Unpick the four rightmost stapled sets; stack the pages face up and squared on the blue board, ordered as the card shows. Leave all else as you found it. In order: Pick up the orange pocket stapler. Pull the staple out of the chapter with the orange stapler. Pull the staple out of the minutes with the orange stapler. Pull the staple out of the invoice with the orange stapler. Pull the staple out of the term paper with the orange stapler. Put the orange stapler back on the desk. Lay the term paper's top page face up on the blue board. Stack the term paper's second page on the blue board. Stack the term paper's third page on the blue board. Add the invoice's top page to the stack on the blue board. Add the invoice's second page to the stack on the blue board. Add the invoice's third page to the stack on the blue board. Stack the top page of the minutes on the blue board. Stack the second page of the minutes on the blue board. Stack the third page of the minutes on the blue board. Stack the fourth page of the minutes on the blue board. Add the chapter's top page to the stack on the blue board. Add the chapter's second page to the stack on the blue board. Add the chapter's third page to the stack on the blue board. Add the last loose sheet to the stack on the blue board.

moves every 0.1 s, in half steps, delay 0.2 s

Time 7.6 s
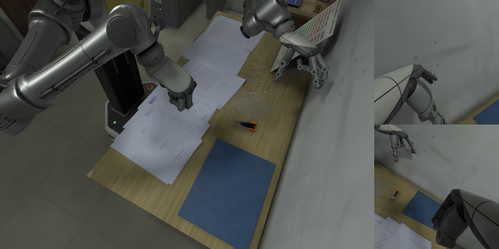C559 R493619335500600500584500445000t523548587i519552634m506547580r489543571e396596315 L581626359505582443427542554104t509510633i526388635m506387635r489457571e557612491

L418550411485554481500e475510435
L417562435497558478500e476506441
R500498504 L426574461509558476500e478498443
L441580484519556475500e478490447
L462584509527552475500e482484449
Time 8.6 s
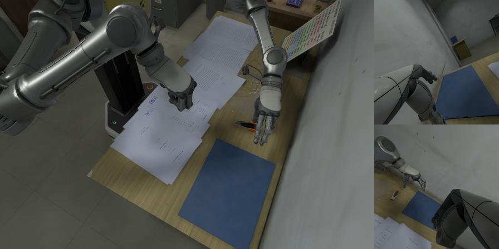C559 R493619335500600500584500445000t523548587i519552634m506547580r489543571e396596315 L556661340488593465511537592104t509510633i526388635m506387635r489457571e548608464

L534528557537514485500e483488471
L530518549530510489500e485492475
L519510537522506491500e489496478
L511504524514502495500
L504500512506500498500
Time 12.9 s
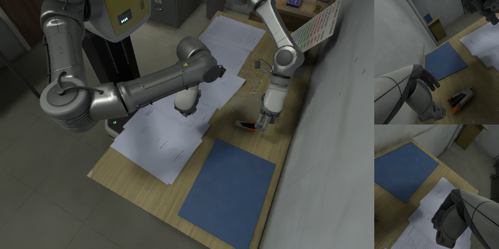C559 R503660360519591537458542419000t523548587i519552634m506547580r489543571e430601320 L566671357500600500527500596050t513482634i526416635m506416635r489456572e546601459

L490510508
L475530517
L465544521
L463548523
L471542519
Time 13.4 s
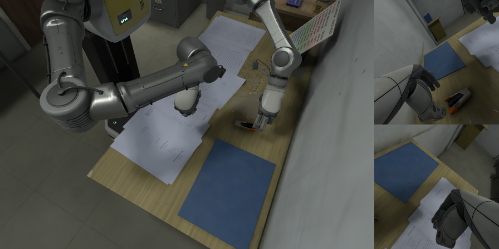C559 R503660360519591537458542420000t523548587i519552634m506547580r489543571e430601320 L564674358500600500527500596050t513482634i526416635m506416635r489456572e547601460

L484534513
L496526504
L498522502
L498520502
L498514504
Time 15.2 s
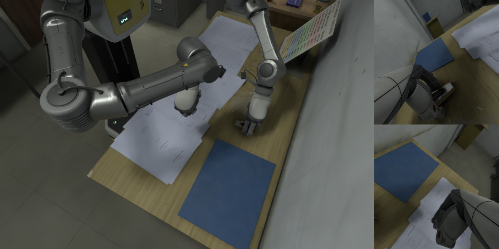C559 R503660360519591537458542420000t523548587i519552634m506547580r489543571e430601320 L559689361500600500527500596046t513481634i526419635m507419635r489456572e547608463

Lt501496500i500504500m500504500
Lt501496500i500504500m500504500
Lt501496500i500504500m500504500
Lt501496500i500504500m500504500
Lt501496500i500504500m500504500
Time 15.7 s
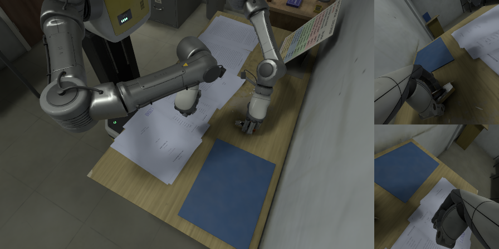C559 R503660360519591537458542419000t523548587i519552634m506547580r489543571e430601320 L559689361500600500527500596034t514475634i526425635m507425635r489456572e547608463

Lt501496500i500504500m500505500
Lt500496499i500501499m500501499
Lt501486497i499505499m499505498r500500497
Lt502477493i498509497m499509496
Lt502476493i498512497m499511496r500500497
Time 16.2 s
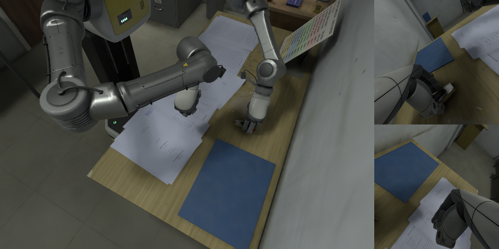C559 R503660360519591537458542419000t523548587i519552634m506547580r489543571e430601320 L559689361500600500527500596029t515473634i526429635m507428635r489456571e547608463

Lt501479493i498514496m500511496r500500497
Lt501481494r500500497
Lt501480493r500500497
Lt501479493r500500497
L498490504t501479493m499509497r500499497
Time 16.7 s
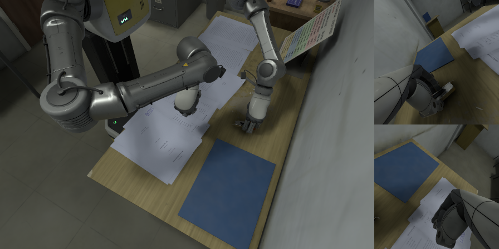C559 R503660360519591537458542419000t523548587i519552634m506547580r489543571e430601320 L558689361500600500527500596020t516468633i525431635m507432634r489456566e547608463

L498460510t500479493r500499497
L499428518t500479493
L497414528498506494500t500479493r500499498
L493422536496514490500t500479493i499512496
L490452540493522484500t500479493r500498499
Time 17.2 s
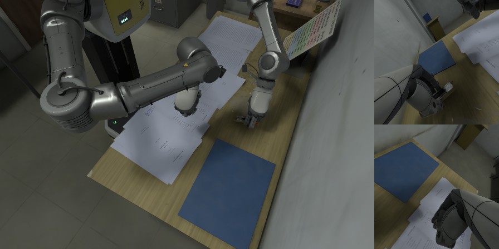C559 R503660360519591537458542420000t523548587i519552634m506547580r489543571e430601320 L558679363501600499527500596020t516468633i525431635m507432634r489455562e550602466

L488480543491528480500t500479493
R500498502 L488498541489530480500t499479493
L488500541489530480500t499479493
L488500541489528478500t499479493
L487498537489528478500t499479493
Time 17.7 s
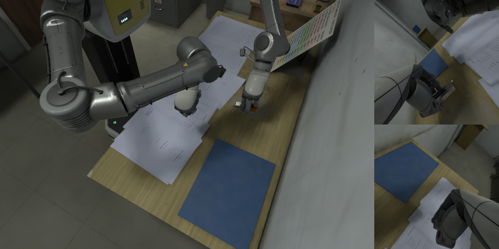C559 R503660360519591537458542420000t523548587i519552634m506547580r489543571e430601320 L557671373516598490548502588019t516468633i526432635m507432634r489453560e555591478

L487500535489530478500t499479493
L489502536489530478500t499479493
L491502536489530478500t499479493
L489502534489530478500t498479493
L489502532489530478500t498479493
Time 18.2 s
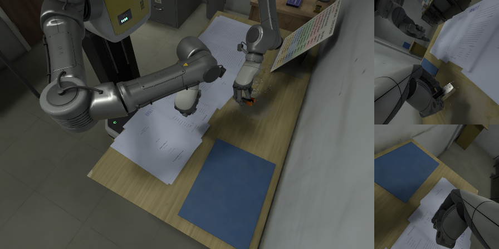C559 R503660360519591537458542420000t523548587i519552634m506547580r489543571e430601320 L555671381531591473569498572019t516468633i526432635m507432635r489453560e558592490

L491500532489528478500t498479493
L491502532489528478500t498479493
L491500530489530478500t498479493
L491502532489530478500t498479493
L491502532489528478500t498479493
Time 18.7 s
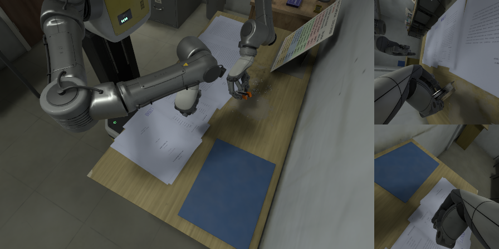C559 R503659360519591537458542420000t523548587i519552634m506547580r489543571e430601320 L553672389539580455584489553019t516468633i526432635m507432635r489453560e560596501

L493502530489528478500t497479493
L493502530489530478500t497479493
L493502530489530476500t497479493
L493502530489528476500t497479493
L493502530489528478500t497479493
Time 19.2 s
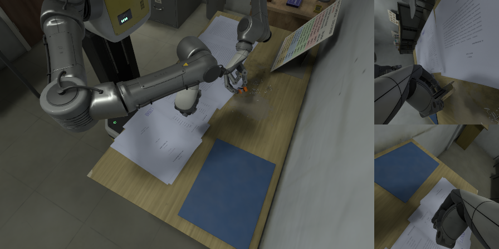C559 R503659360519591537458542419000t523548587i519552634m506547580r489543571e430601320 L551672396539567437592475530019t516468633i526432635m507432635r489453560e560602512

L493502530489530478500t497479493
L493502530489530478500t497479493
L493502530489528478500t496479493
L493502530489528478500t496479493
R502500506 L495502530489530476500t496479493
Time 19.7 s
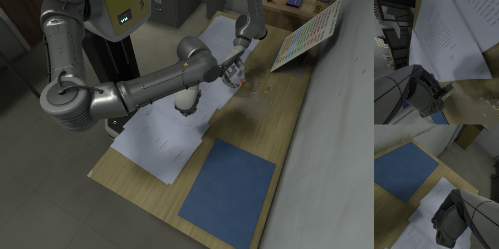C559 R503659360519591537458542419000t523548587i519552634m506547580r489543571e430601320 L550672403533552421590458509019t516468633i526432635m507432635r489453560e559609523

R529510533504500498500 L495502532489530476500t496479493
R558520562510500496500 L493502532487528478500t496479493
R575524577512500494500 L495502532487528478500t496479493
R575524579510500494500 L495502532489530478500t496479493
R575524579510500494500 L493502534489530476500t495479493
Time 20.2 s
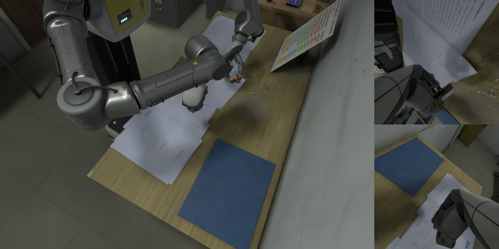C559 R511662368521589541459546421000t523548587i519552634m506547580r489543571e437604323 L548673411519538410580441492019t516468633i526432635m507432635r489453560e555614534

R573524577512500492500 L493500534489528476500t495479493
R575524577512500492500 L493500534489528478500t495479493
R575524577512500492500 L493502534489528478500t495479493
R575524577512500492500 L493514534489526480500t495479493
R573524575512500492500 L493522530491522482500t495479493
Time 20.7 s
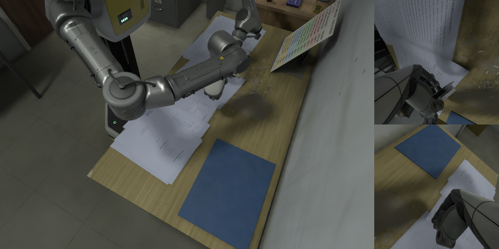C559 R532669389525583550461556426000t523548587i519552634m506547580r489543571e456612335 L546673419501526404562424480019t516468633i526432635m507432635r489453560e552618543

R573524575512500492500 L495514516494514490500t495479493
R571526573510500492500 L496504504t494479493
R560538562508500492500 Lt494479493
R544548546506502494500 L498498500t494479493
R521534525504502496500 Lt494479493
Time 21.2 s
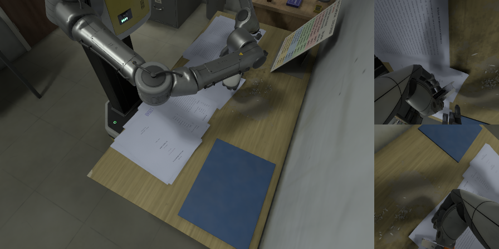C559 R552676409528577558465564432000t523548587i519552634m506547580r489543571e472618352 L545676424490521403551417477019t516468633i526432635m507432635r489453560e549622548

R504512508 Lt494479493
Lt494479493
Lt494479493
Lt493479493
Lt493479493
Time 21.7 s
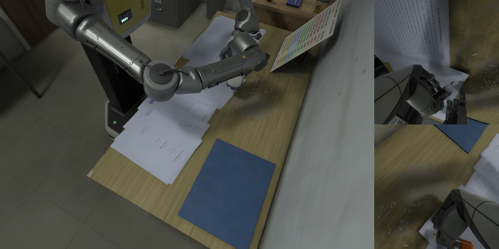C559 R556682414530575559466567434000t523548587i519552634m506547580r489543571e476622358 L545676424490521403552417477019t516468633i526432635m507432635r489453560e549622548

L498498498t493479493
R498496498 L498498496t493479493i499511497
L498498496t493479493
Lt493479493i498510497
R496498500 Lt493479493
Lt492479493
R496506508 L500502500t492480492m500509496
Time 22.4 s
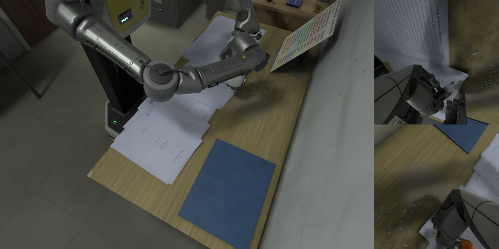C559 R556682414530575559466567434000t523548587i519552634m506547580r489543571e476622358 L545676424490521403552418477019t516468633i526432635m507432635r489453560e549622548

R497522522 L504508500500500502500t492480492
R497530524 L508512502t492480492
R497526514 L510512502498502504500t492480493
R496520502 L510512500t492480493
R496522500 L506516500t492480493
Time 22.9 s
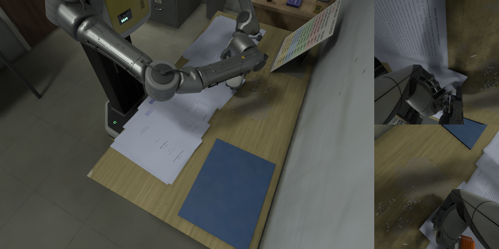C559 R556686417530575559466567434000t523548587i519552634m506547580r489543571e476624360 L546678424490521403552418477019t516468633i525432635m507432634r489453560e548623548

R496518500 L504516500t492480493
L502512500t491480493
R498504500i499504502 L504508500t491480493
Ri499505502m500501501 L508504500t491480493
L508500500t502476493i498511497m499511496
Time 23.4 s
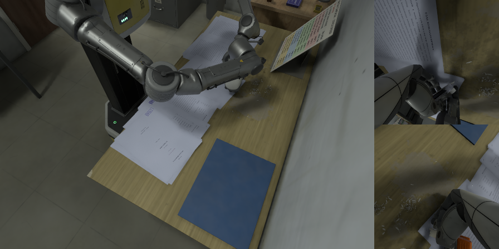C559 R556690417530575559466567434000t523548587i519548633m506546579r489543571e476626361 L548682424489520403553419477019t516468633i525433635m507432634r489453560e548627547

Ri499506502 L508498500t502476493
Ri498508502m500501502 L508500500t502476493
L508504500t502475492i499512496
L506506500t502475491
L506506502t503474491m499512495
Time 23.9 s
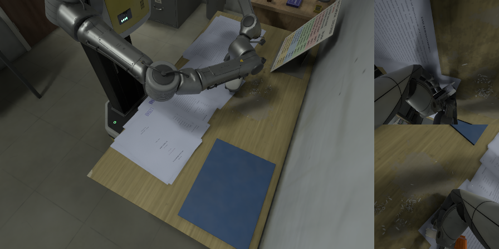C559 R556690417530575559466566434000t522547587i519548633m506547580r489543571e476626361 L551682424489520403553419477019t516468634i525433635m507433635r489453560e548627546

Rm501502501 L508506502t503474491
L508504502t503474491
L508502502t503473491
Ri498508503 L508500500t503473491
Ri498509503m499501502 L504492500t503473491i498511496
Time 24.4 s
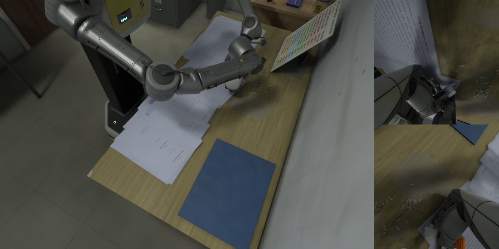C559 R556690417531575559466567434000t522547587i519548633m507547580r489543571e477626362 L552683424488520403553419477019t515469634i526435635m506433635r489453560e548628546

Ri498510503 L500482500t503473491
Ri498512504 L494472500t503473491
L486462499t503474491
Ri498512504 L484466499t503474491
Ri498512504 L490480498t503474491
